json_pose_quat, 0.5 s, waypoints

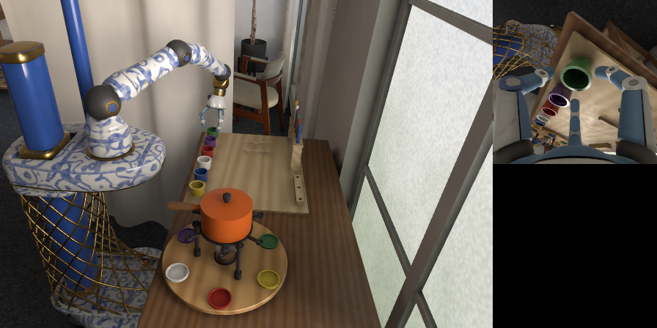R 349 462 63, -13 -25 -96, 99 -1 -13, 71, tips 0 -43 147, 37 22 147, -37 22 147. Base. Camera 555 -1045 840, -2 84 -54, 100 6 5
{"arm": {"position": [0.349, 0.462, 0.063], "rotation": [0.041, 0.696, 0.704, -0.136], "gripper": 0.071, "thumb": [0.000, -0.043, 0.147], "index": [0.037, 0.022, 0.147], "middle": [-0.037, 0.022, 0.147]}, "base": [0.000, 0.000, 0.000]}

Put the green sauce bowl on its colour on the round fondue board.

{"arm": {"position": [0.349, 0.462, 0.048], "gripper": 0.037, "thumb": [0.000, -0.030, 0.145], "index": [0.024, 0.014, 0.145], "middle": [-0.024, 0.014, 0.145]}}
